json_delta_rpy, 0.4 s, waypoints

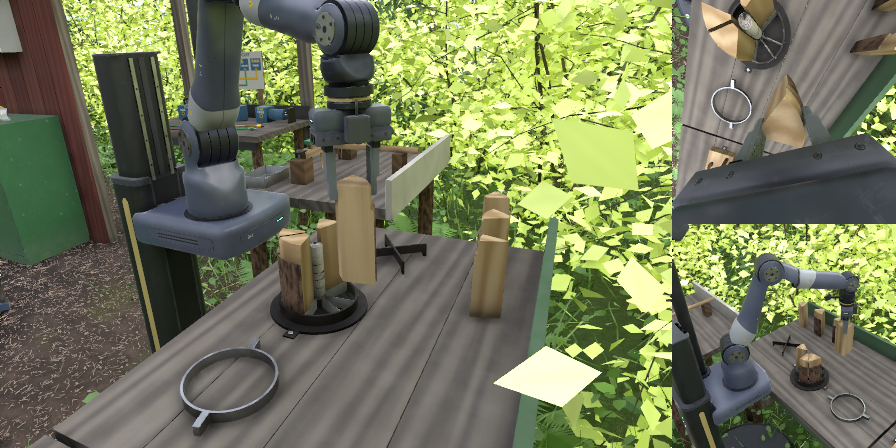R 518 -193 294, 0 0 -100, 74 67 1, 51. Base. Camera 808 -783 497, -44 82 -37, 89 46 -4

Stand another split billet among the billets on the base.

{"arm": {"position": {"x": -61.5, "y": 43.7, "z": 49.5}, "rotation": {"roll": 0.1, "pitch": 0.0, "yaw": 37.2}, "grip": 0.37}, "base": {"forward": 0.1, "left": 0.0, "turn_left": 0.0}}
